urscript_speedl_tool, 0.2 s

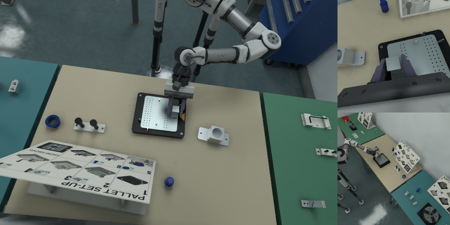R 107 706 329, -6 75 -66, -100 0 9, 38. Base. Camera 777, 10 90 42, 99 -11 0

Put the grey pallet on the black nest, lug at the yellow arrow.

speedl(in_tool([0.000, 0.000, 0.000, 0.00, 0.00, 0.00]), a=5)
rq_move(158)
set_base([0.000, 0.000, 0.00])
